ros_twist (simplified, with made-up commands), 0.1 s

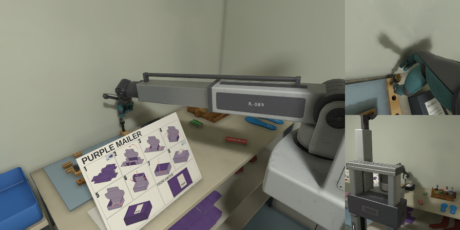R 892 198 129, 10 14 -99, 80 -60 -1, 49, tips 15 15 122, 24 80 123, 6 79 123, -9 32 78, -18 32 70. Base. Camera -70 693 675, 66 -59 -46, -67 -74 -2

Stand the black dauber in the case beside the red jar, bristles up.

twist: {linear: {x: -0.001, y: 0.001, z: -0.083}, angular: {x: 0.00, y: 0.00, z: 0.00}}
gripper: {position: 0.044}
thumb: {thumb_x: 0.000, thumb_y: 0.000, thumb_z: 0.000}
index: {index_x: 0.000, index_y: 0.000, index_z: 0.000}
middle: {middle_x: 0.000, middle_y: -0.013, middle_z: 0.000}
ring: {ring_x: 0.000, ring_y: 0.000, ring_z: 0.000}
little: {little_x: 0.000, little_y: 0.000, little_z: 0.000}
cmd_vel: {linear: {x: 0.000, y: 0.000}, angular: {z: 0.00}}
